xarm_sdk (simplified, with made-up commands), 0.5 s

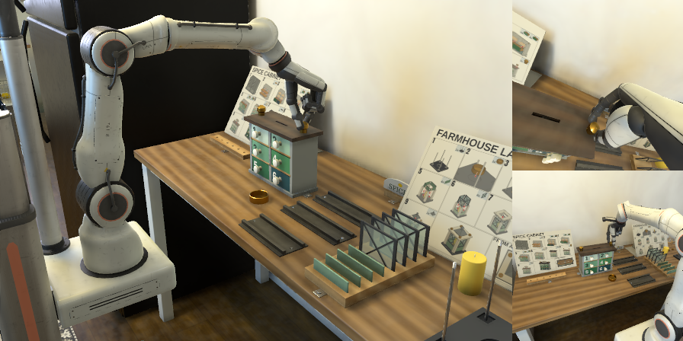R 663 -7 235, 1 0 -100, 97 -25 1, 0, tips 6 51 177, 37 82 178, 9 63 99, -14 59 88, -31 57 80. Base. Camera -218 -1162 694, 48 78 -39, 85 -53 -2
arm.set_servo_cartesian([663.1, -6.9, 235.5, 179.7, -0.2, 75.6])
arm.set_gripper_position(3)
arm.move_thumb(6.2, 50.9, 177.0)
arm.move_index(37.3, 81.9, 178.0)
arm.move_middle(8.9, 63.3, 99.0)
arm.move_ring(-14.0, 58.7, 88.4)
arm.move_little(-30.6, 57.5, 79.6)
base.move(0.0, 0.0, 0.0)

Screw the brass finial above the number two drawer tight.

arm.set_servo_cartesian([662.7, -7.2, 234.7, 179.8, -0.2, 75.6])
arm.set_gripper_position(0)
arm.move_thumb(24.3, 59.3, 172.1)
arm.move_index(25.7, 73.2, 172.7)
arm.move_middle(8.9, 63.2, 99.0)
arm.move_ring(-14.1, 58.6, 88.5)
arm.move_little(-30.4, 57.6, 79.2)
base.move(-0.1, -0.2, 0.0)
